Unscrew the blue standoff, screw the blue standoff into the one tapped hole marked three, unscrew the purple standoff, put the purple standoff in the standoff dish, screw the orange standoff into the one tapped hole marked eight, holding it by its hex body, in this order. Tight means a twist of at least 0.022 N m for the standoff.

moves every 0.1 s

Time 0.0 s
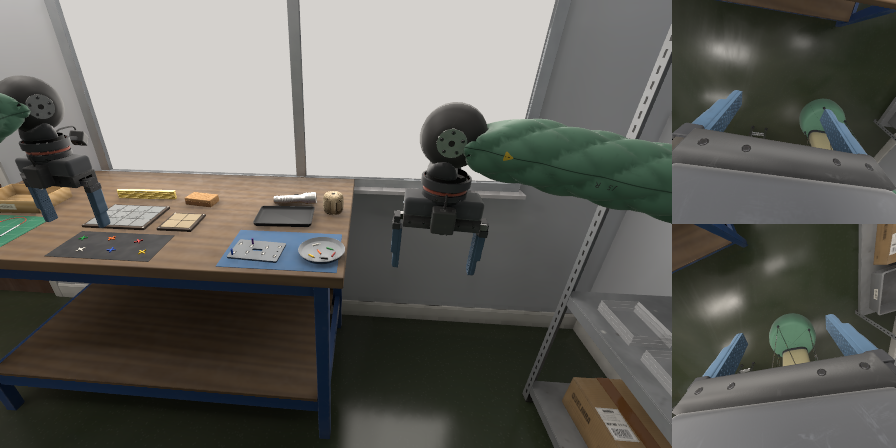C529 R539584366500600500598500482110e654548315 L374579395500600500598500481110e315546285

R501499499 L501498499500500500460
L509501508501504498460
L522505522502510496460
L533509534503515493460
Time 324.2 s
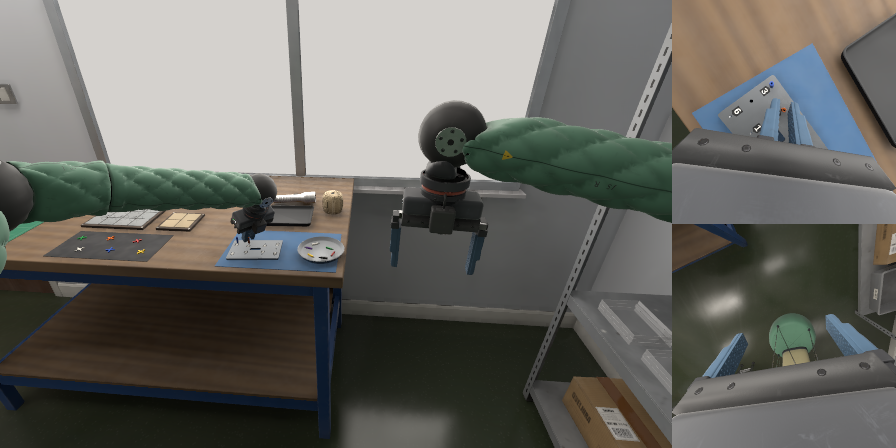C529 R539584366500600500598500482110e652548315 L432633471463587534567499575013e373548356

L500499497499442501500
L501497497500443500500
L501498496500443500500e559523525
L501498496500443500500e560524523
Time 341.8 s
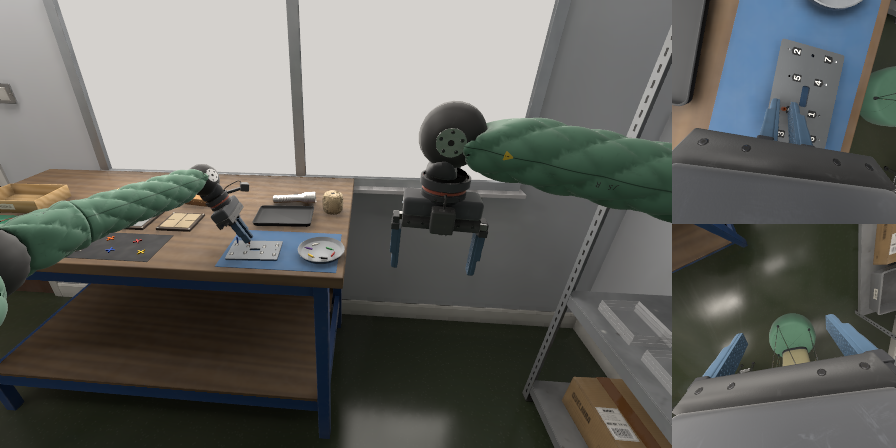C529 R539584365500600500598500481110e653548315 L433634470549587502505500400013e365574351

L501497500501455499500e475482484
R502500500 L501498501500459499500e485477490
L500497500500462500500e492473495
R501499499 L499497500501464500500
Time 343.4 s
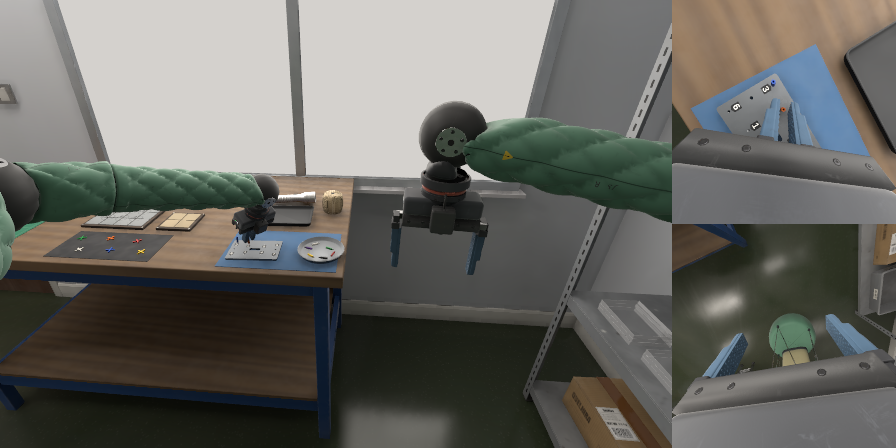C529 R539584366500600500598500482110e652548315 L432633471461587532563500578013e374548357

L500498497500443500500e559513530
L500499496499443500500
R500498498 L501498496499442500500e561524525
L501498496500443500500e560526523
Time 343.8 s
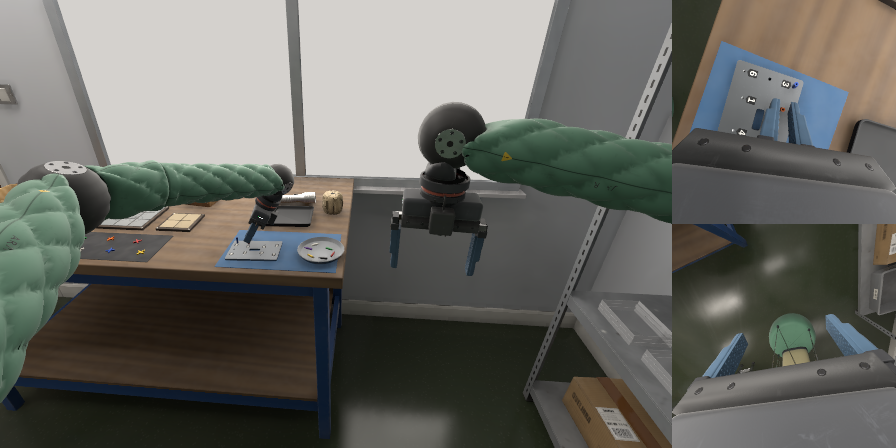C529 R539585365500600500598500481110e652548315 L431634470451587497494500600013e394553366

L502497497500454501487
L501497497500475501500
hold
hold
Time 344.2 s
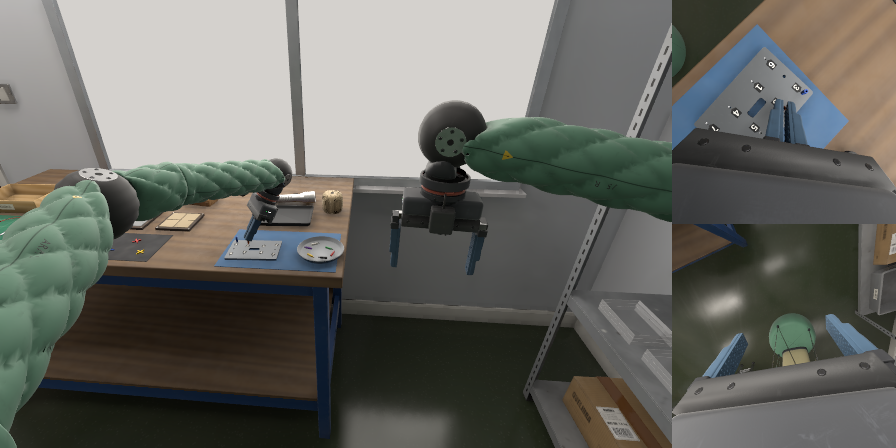C529 R538584365500600500598500482110e652547315 L432633470456586476453500588004e403557369

L500498499500511500500
L500499500500533500500
L500499500500550500500e475488491
L499499499500555499500
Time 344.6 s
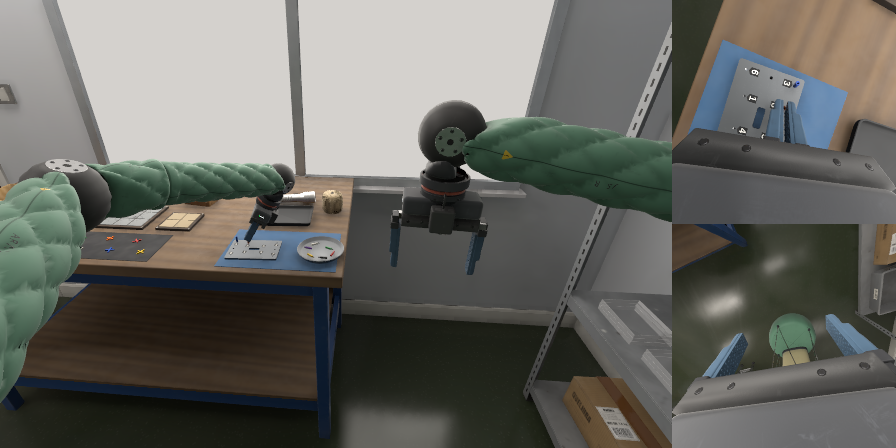C529 R538584365500600500598500482110e652547315 L432633470450586502504499600004e394552366

L500499499499557499500e463492485
L500499500499557500500
L501499500499556500500e463497481
L501499500499557500500
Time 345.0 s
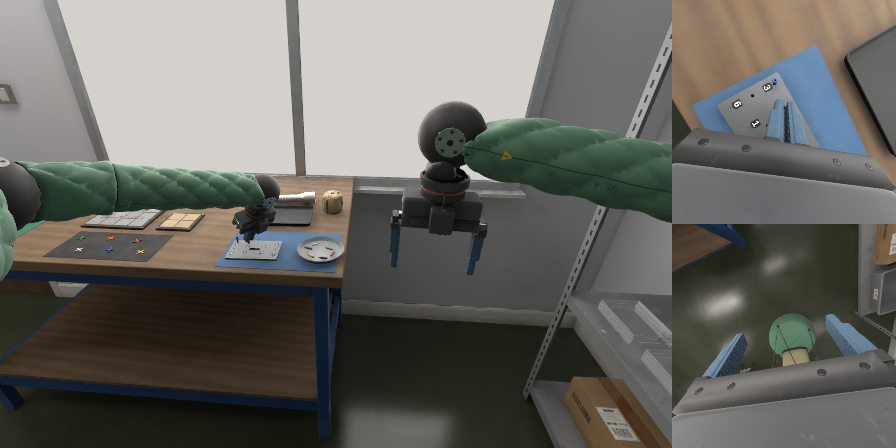C529 R538584366500600500598500482110e652547315 L432633471468587538576500565004e375548357

L501499499499555500500e465504479
L501499499500550500500e472503482
L501499499500545500500e481503487
L501499499500541500500
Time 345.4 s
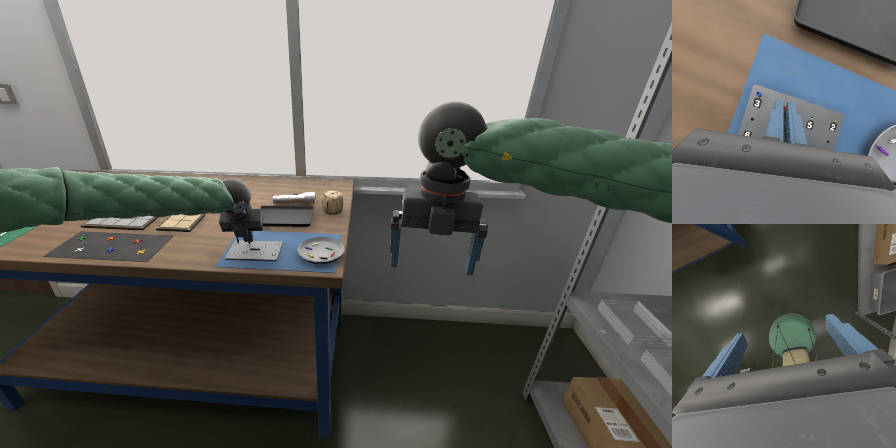C529 R539584366500600500598500482110e653548315 L433633471501587550600500498004e360547347

L501499499500537500500
L500499499500534500500e494513496
L500499499500534500500
L500499499500533500500
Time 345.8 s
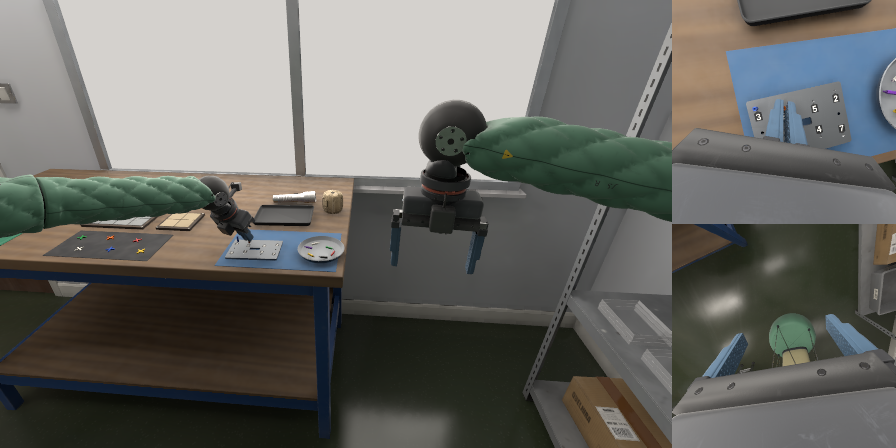C529 R539584366500600500598500482110e653547315 L433632471523586545589500454004e354551343

L501499499500533500500e504529505
Re497502503 L501499499500533500500e508539507
L501499499500536500500e514547511
L501499499500538500500e522550515
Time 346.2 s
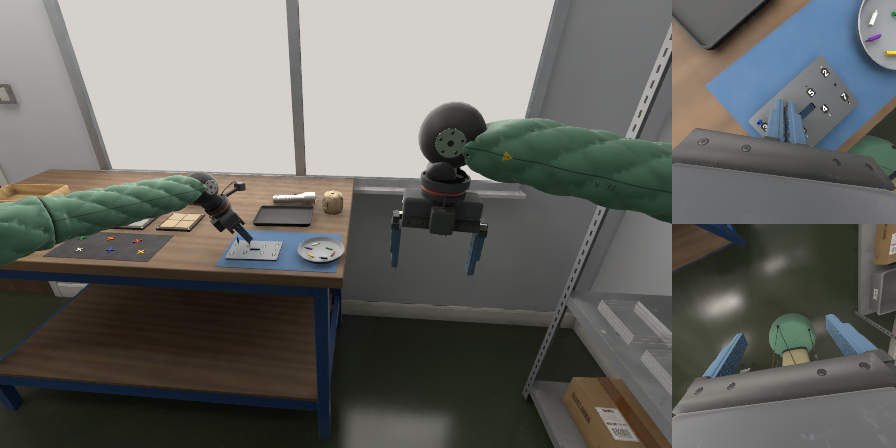C529 R539584366500600500598500482110e653548315 L433633471542587527555500417004e354565343

L501499498501539500500e529548518
L501500498501542500500
L501500498500546500500
L502500498500547500500
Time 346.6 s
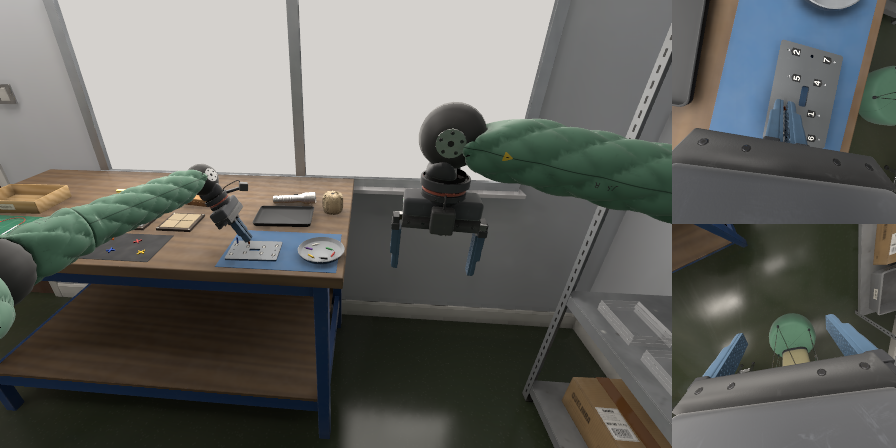C529 R539585366500600500598500482110e653548315 L433633470550586493487499401004e366578351

L502499498501549500500
L502499498501538500500
L502499498501519500500
L500499498
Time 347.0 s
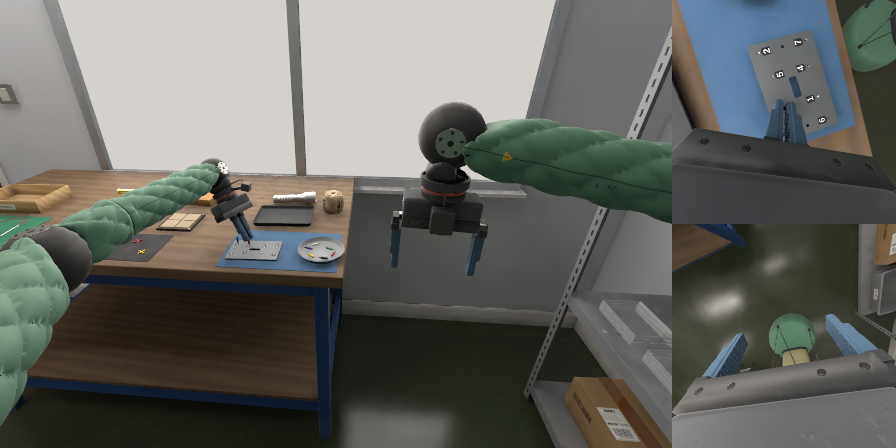C529 R539585365500600500598500481110e652548315 L433633470543586473446501416004e382578360

L501499498
L502499499500500501510
L501499499500499501509
hold
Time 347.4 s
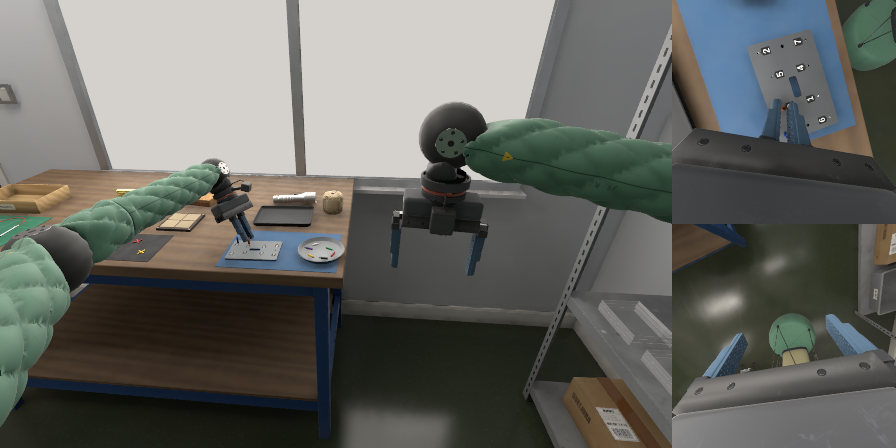C529 R539584366500600500598500481110e653548315 L433633470542586473446500416010e383578360

hold
L502497498
L501497498500487500500e498496500
L501498499500467500500
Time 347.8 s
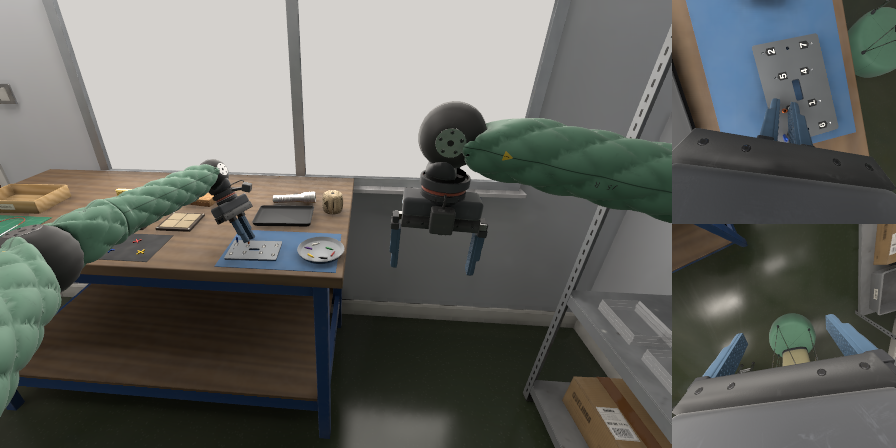C529 R538585365500600500598500482110e652548314 L433634470545587479458500409013e379577359

L498497500500452501500e460501478
L500497500501449500500e460491477
L501496500501451500500e467473480
L501496500501455499500e478464488
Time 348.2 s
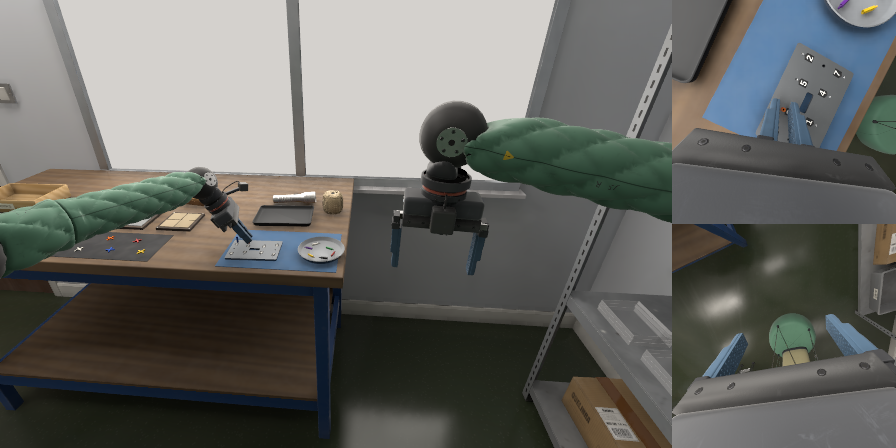C529 R539584365500600500598500482110e653548315 L434633471548587514528500404013e360571347

L500497500500459499500e488465493
R502499499 L499499500500462500500
R500498499 L498498499500464500500
L499498498500466500500e503487502
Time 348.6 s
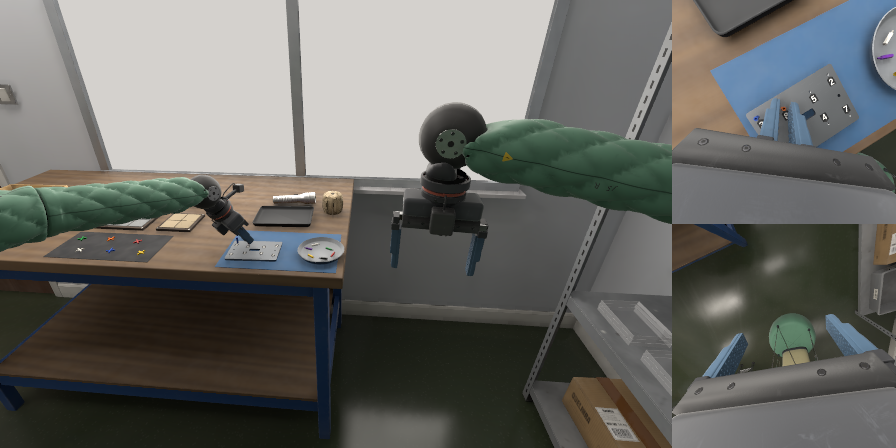C529 R539585366500600500598500482110e653548315 L433634471534587537574500433013e353558343

L500497499500467500500
L501497500500467500500e514486511
L501498499500466500500
L501497499501466501500
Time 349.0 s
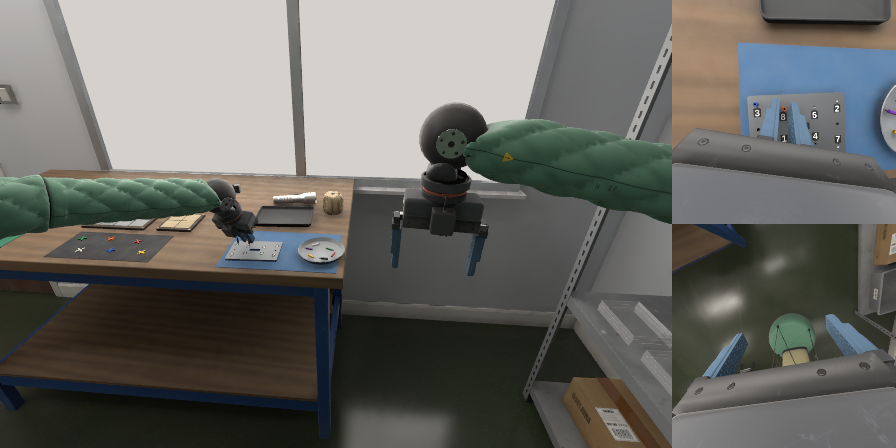C529 R539585366500600500598500482110e653548315 L433634471512587548597500476013e355551344

L500498499500464501500e524492517
R500499499 L499498499500459500500
L500498498500457500500e534498524
L500498498500452500500e542499528
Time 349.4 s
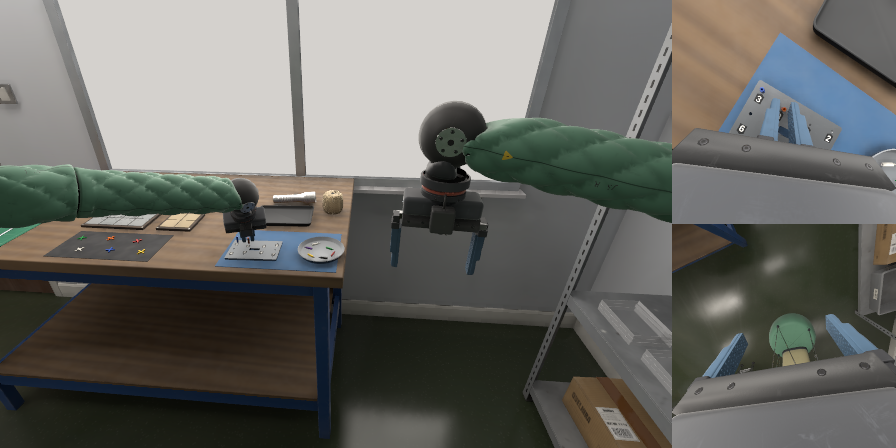C529 R539584366500600500598500482110e653548315 L432634471483587547594500535013e363547350

L500498498500446500500
L500498498500443501500e557508533
L500498497499443501500e560511532
L501497496500444500500
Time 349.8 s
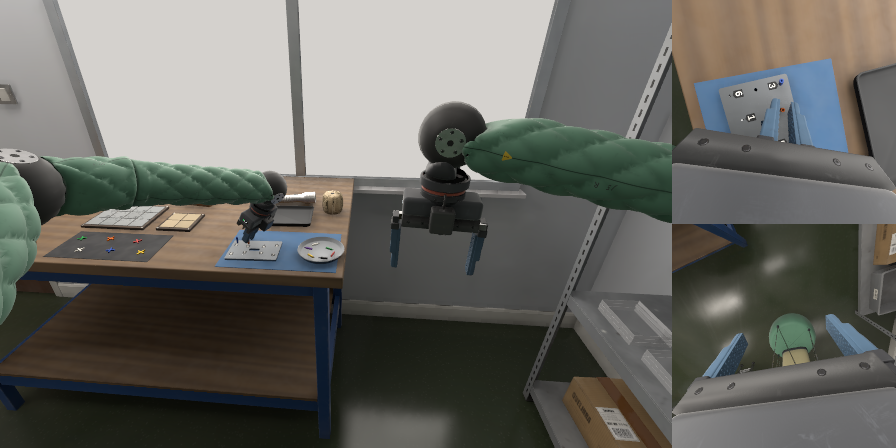C529 R539585366500600500598500482110e652548315 L431634471454587519538500592013e382547360

L501498496500442500500e560521526
L501498496500442500500e561525525
L502498497500445500487e556529519
L501498497500462500500
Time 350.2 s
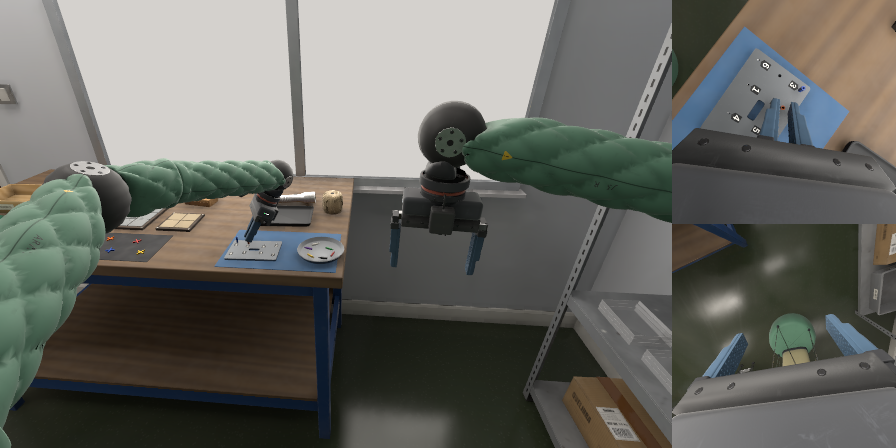C529 R538584365500600500598500482110e652547315 L432634470455587480459500591013e401554368

hold
L501497497500498501500
L500497498500502501500
L500498499500519500500
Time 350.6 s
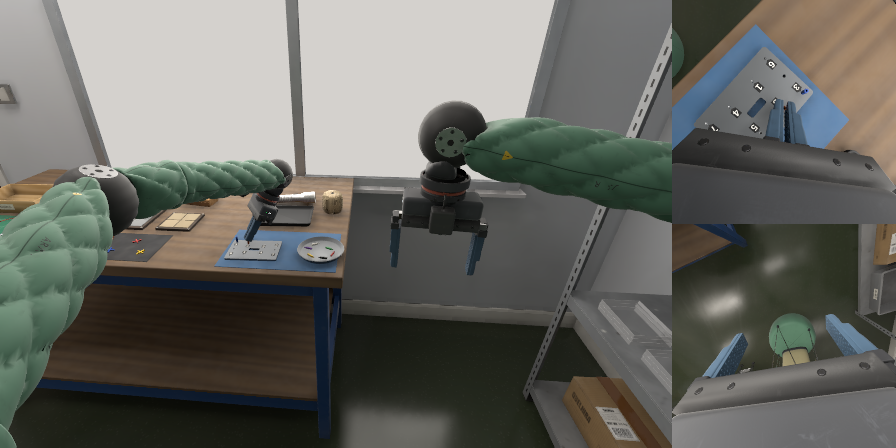C529 R538584365500600500598500482110e652547315 L432633470455586477455500589004e403556369

L500498500500541500500e484492495
L500498500500554500500
L500498499499555500500e468489487
L500498500499555500500
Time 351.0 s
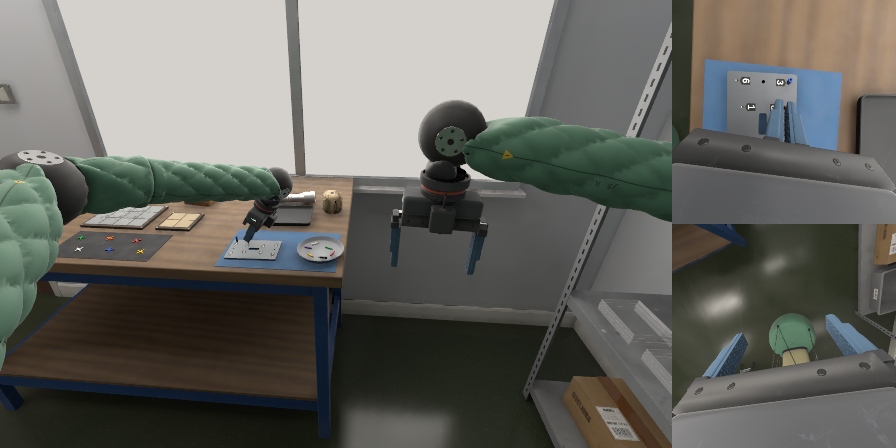C529 R538584365500600500598500482110e652547315 L432633470451586512523500597004e388548363

L501498500499557500500e461495481
L501498500499557499500
L501499499499555499500e463502479
L501499500500552500500
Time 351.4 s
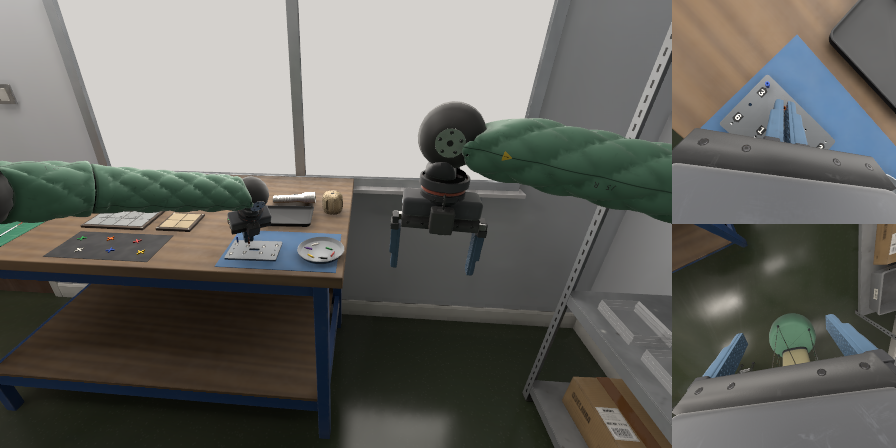C529 R539584366500600500598500482110e652548315 L432633471480587546592500540004e368546353

L501498499500546500500e478503486
L501498499500543500500
L501499499500539500500e488508492
L501499499500535499500
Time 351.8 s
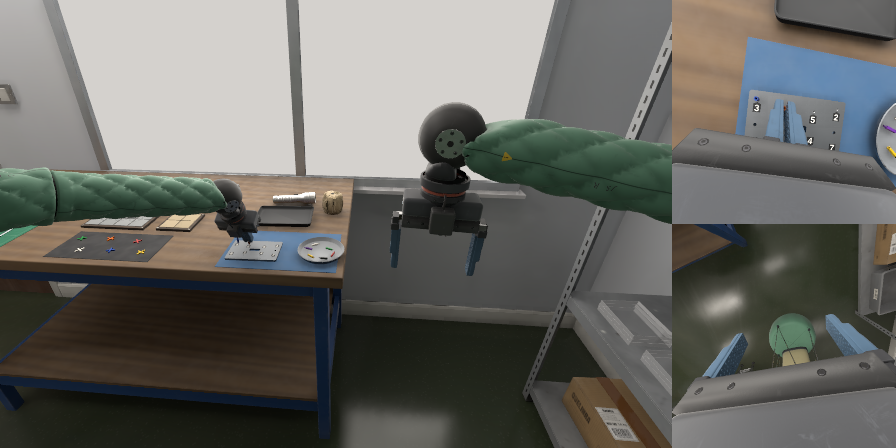C529 R539585366500600500598500482110e653548315 L433634471510587549598500480004e358547345

L501499499500533500500
L501499499500533500500
L501499499500533500500
L501498499500533500500e503537505
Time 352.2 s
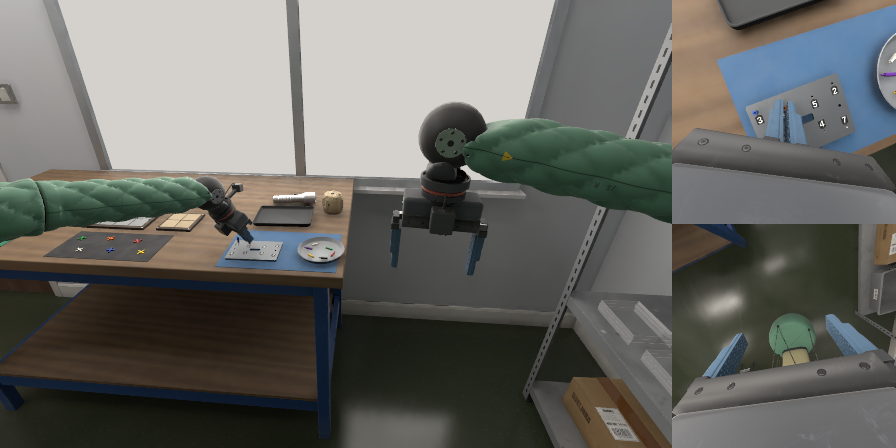C529 R539584366500600500598500482110e653548315 L433633471532587538577500436004e354553343

Re497504503 L501498499500534500500e508548507
L501499499500536500500e514550509
L501498499501538499500e523548515
L501499498500540499500e532540519
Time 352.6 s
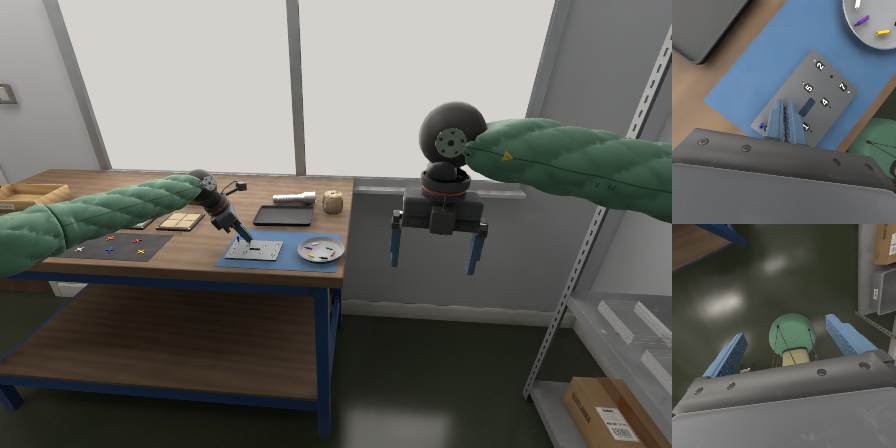C529 R539584366500600500598500482110e653548315 L433633471548586516532500405004e356572344

L501499497500544500500
L501499498501547500500
L502499498501549500500e562503538
L501498498501548501500
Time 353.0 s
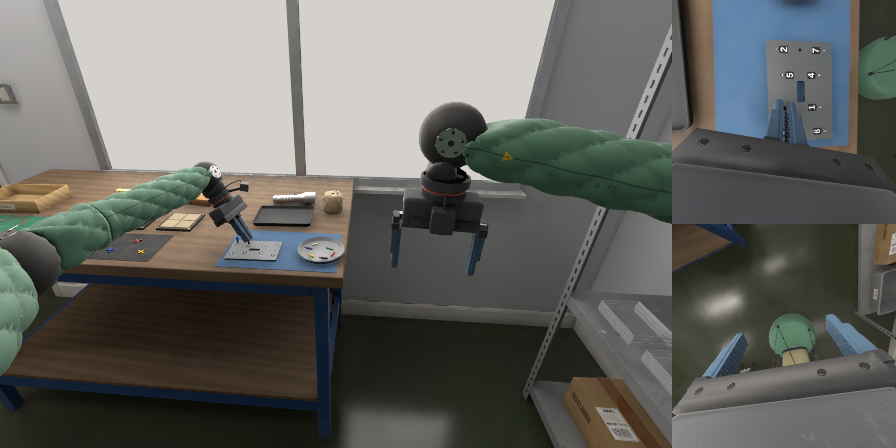C529 R539584366500600500598500482110e653548315 L433633470547586481463500407004e373577355

L502498499501531501500
hold
L500498498501502500500
L501498498
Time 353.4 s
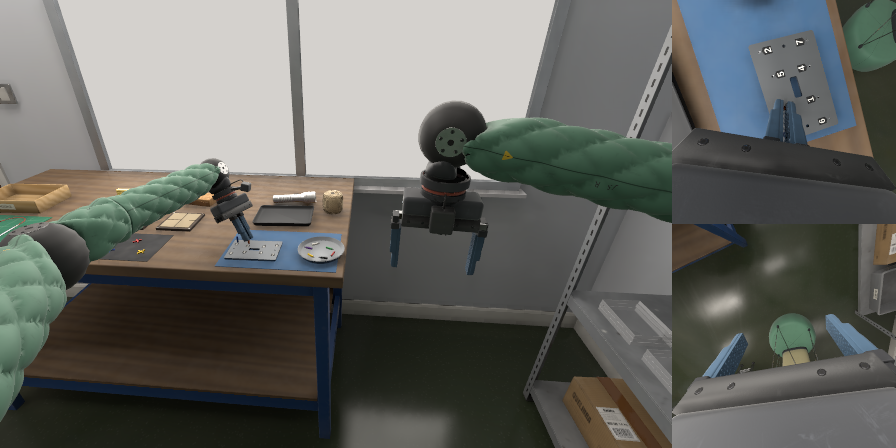C529 R539584365500600500598500481110e652548315 L433633470543586473446501416004e382576360

hold
L501498499500500501510
L501498499500500500509
hold
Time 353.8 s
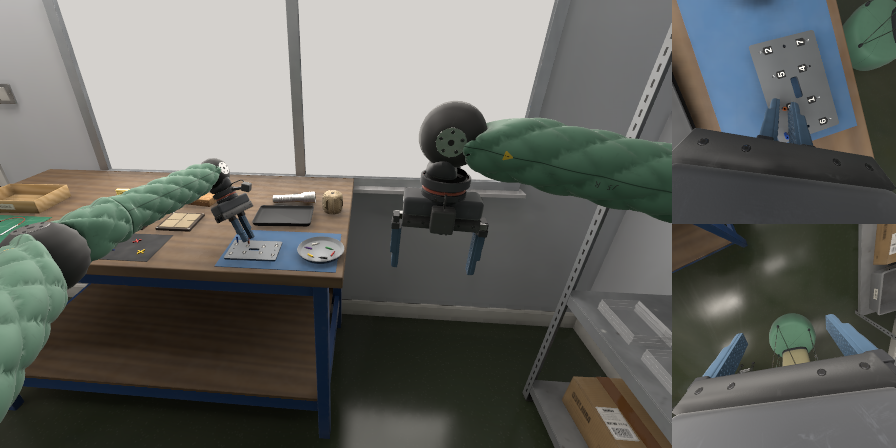C529 R539584365500600500598500482110e653548315 L433634470543586473446500416013e382576360

hold
L500497498500497500500
L501498499500481501500e492497496
L501498499500461501500
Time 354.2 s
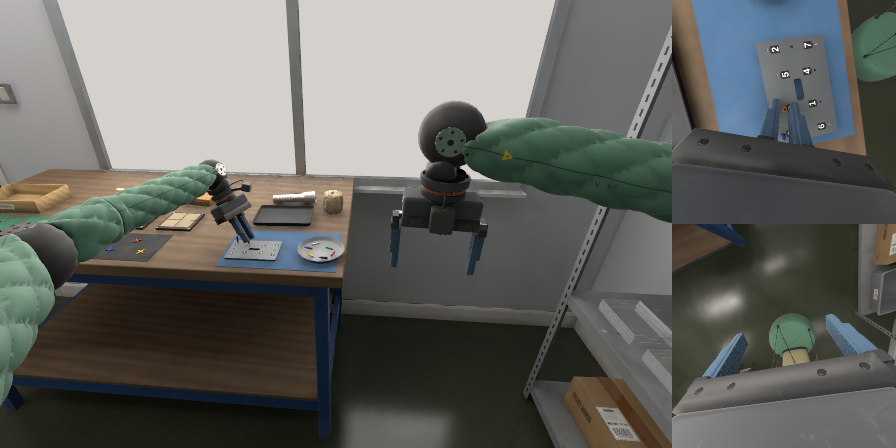C529 R538584365500600500598500482110e652548314 L433634470546587481463500407013e378576358

L499497499501451500500
L500498499501449500500e462493477
L501497501500452499500e472473483
L501496501500457499500
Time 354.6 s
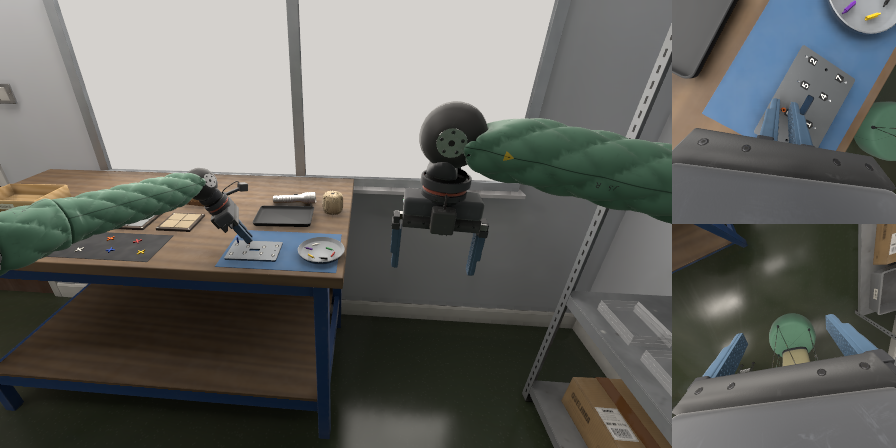C529 R539584366500600500598500482110e653548315 L434633471547587516532500405013e359569347

R502500499 L500498500500460500500e489483493
L500499499501463500500
L500498499501464500500
L499498499500465500500e504488504
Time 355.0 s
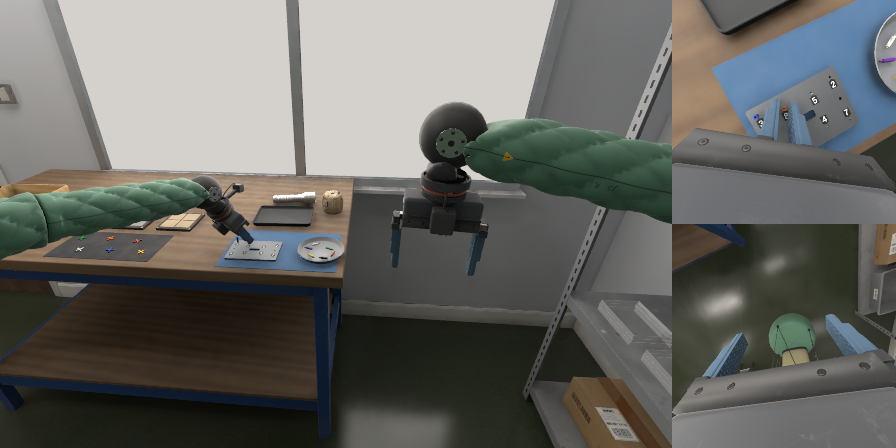C529 R539584366500600500598500482110e653548315 L433634471534587536572500431013e352562342

L500497500500465500500
R501499499 L500497499500466500500e513484510
L500498499500466500500
L500497499500466500500e520489515
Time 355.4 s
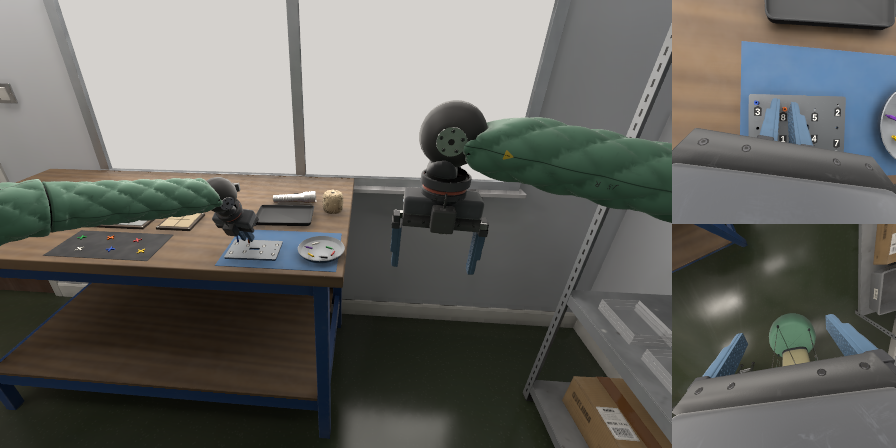C529 R539584366500600500598500482110e653548315 L433633471513587548597500475013e354554343

L500498498500462500500
L500497498500458501500
L500498499500455501500e537498526
L500498499500450500500
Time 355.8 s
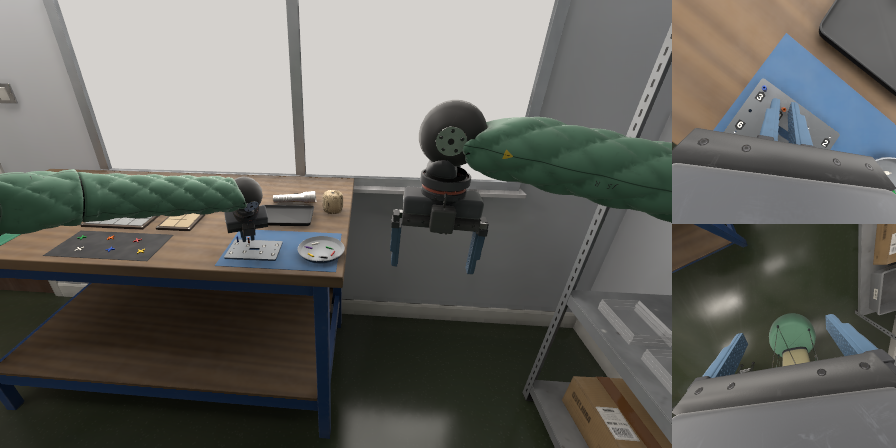C529 R539584366500600500598500482110e653548315 L432633471479587545591500542013e364551350

L500498498500446500500e552503532
L500499497500443501500
L500498497500442501500
L501498496500442500500e560519529
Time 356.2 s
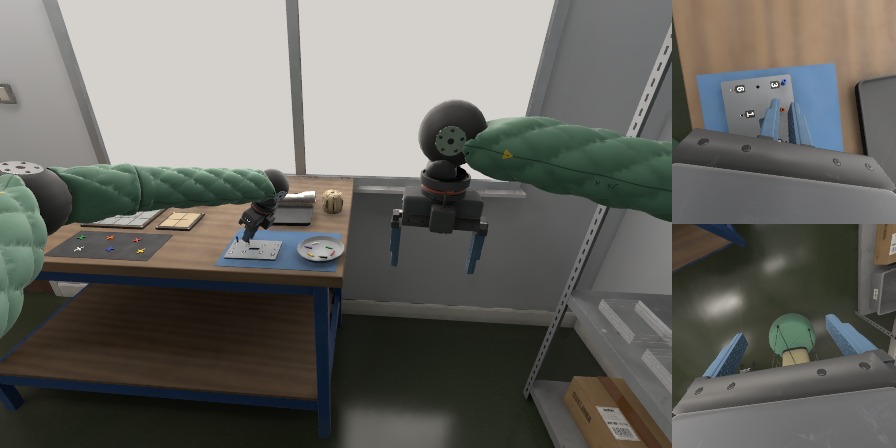C529 R539584366500600500598500482110e652548315 L431633471452587515530500595013e382552361

R500498498 L501498496500443500500e560518525
L501498496500443500500e560524523
L502498496500449500487e554527518
L501499497499472500500e538519512
